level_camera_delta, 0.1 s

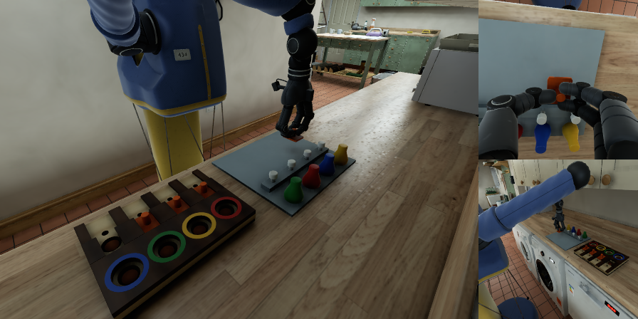R 176 332 670, 6 100 5, 72 -8 69, 1, tips 0 -14 158, 15 10 159, -15 10 160. Camera 1310, 0 54 84, 100 -1 0

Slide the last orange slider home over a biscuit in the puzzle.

R450496469500500501499t500504498i500497498m500496498
